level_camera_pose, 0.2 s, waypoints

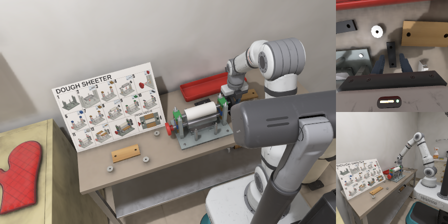R 210 909 813, 0 100 0, 96 0 29, 38. Base. Camera 1697, -8 75 65, 99 10 0
R552727453500600500596500529038 B500500500

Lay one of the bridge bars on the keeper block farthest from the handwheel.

R552732453500600500596500529038 B501500499
